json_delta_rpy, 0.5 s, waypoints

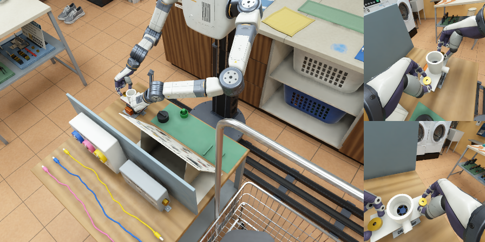R 561 -174 81, 31 29 -90, 70 -71 1, 15, tips 14 26 124, 16 67 126, 6 45 63, -10 42 56, -22 42 51. L 565 -49 82, -28 -30 -91, -75 67 1, 15, tips 16 -26 124, 16 -67 125, 6 -45 63, -11 -43 56, -22 -42 51. Base. Camera 1074 786 1146, -41 -45 -79, -65 75 -8

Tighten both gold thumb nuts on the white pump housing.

{"right": {"position": {"x": 0.4, "y": 0.0, "z": -1.3}, "rotation": {"roll": -0.5, "pitch": 0.6, "yaw": 40.8}, "grip": 0.19, "thumb": {"thumb_x": -0.1, "thumb_y": -1.9, "thumb_z": 0.0}, "index": {"index_x": -0.2, "index_y": 2.7, "index_z": 0.0}, "middle": {"middle_x": 0.0, "middle_y": -1.0, "middle_z": 7.6}, "ring": {"ring_x": 0.0, "ring_y": -1.0, "ring_z": 6.0}, "little": {"little_x": 0.5, "little_y": -1.6, "little_z": 4.6}}, "left": {"position": {"x": -2.6, "y": 0.0, "z": -0.9}, "rotation": {"roll": -0.2, "pitch": -0.1, "yaw": 40.7}, "grip": 0.18, "thumb": {"thumb_x": -0.3, "thumb_y": 1.9, "thumb_z": 0.0}, "index": {"index_x": -0.9, "index_y": -1.7, "index_z": 0.0}, "middle": {"middle_x": 0.0, "middle_y": 0.2, "middle_z": 6.8}, "ring": {"ring_x": 0.1, "ring_y": 1.7, "ring_z": 5.3}, "little": {"little_x": 0.4, "little_y": 1.7, "little_z": 4.6}}}
